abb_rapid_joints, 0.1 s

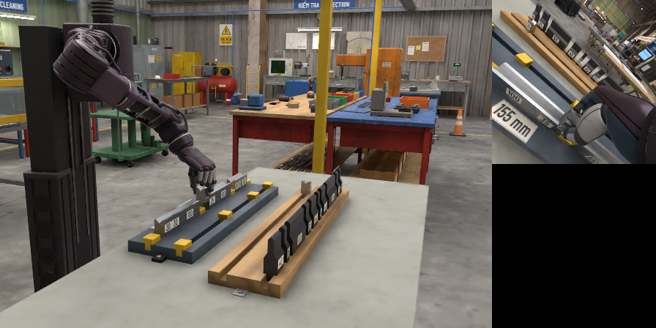R joints 77 72 -117 128 19 -63 100, 401 -268 77, -1 1 -100, 96 -27 -1, 13, tips 14 21 104, 13 54 105, 6 38 53, -8 36 47, -19 35 43. Torso joints 776. Base. Camera 626 -1378 404, -10 97 -22, 99 11 2
MoveAbsJ [77.2,71.5,-117.0,128.0,19.1,-63.0,99.9], vmax, fine, tool0;
g_MoveTo 12.5;
Set_thumb [13.8,21.1,104.3];
Set_index [13.0,54.4,105.3];
Set_middle [5.8,38.1,52.7];
Set_ring [-8.3,35.6,46.7];
Set_little [-18.5,35.1,43.2];
Set_torso [776.0];
Set_base [0.0,0.0,0.0];

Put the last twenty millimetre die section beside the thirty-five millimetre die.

MoveAbsJ [76.3,71.1,-117.1,127.3,18.0,-62.6,100.7], vmax, fine, tool0;
g_MoveTo 0.0;
Set_thumb [15.0,36.2,100.2];
Set_index [15.5,38.8,99.8];
Set_middle [5.8,38.3,52.7];
Set_ring [-8.3,35.8,46.4];
Set_little [-18.0,34.4,43.9];
Set_base [0.0,-0.2,0.0];
